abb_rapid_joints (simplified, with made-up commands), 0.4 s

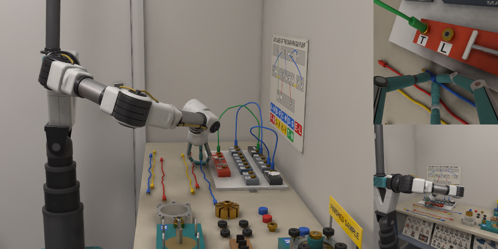R joints 78 49 -93 95 -78 46 -43, 558 -32 15, 13 58 -81, -17 -79 -59, 8, tips 0 -17 199, 7 3 202, -6 3 202. Torso joints 309. Base. Camera 351 -1933 583, 8 97 -21, 100 -8 0
MoveAbsJ [77.6,49.2,-92.9,94.8,-78.0,46.3,-42.8], v10, fine, tool0;
g_MoveTo 8.4;
Set_thumb [0.0,-17.0,199.5];
Set_index [7.2,3.0,202.0];
Set_middle [-6.3,3.1,201.9];
Set_torso [309.3];
Set_base [0.0,0.0,0.0];

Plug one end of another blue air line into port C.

MoveAbsJ [77.3,49.0,-93.2,94.5,-78.2,46.2,-42.9], v20, fine, tool0;
g_MoveTo 15.1;
Set_thumb [0.0,-16.7,199.6];
Set_index [-5.5,11.6,197.0];
Set_middle [4.4,11.8,196.8];
Set_base [0.1,0.0,0.0];
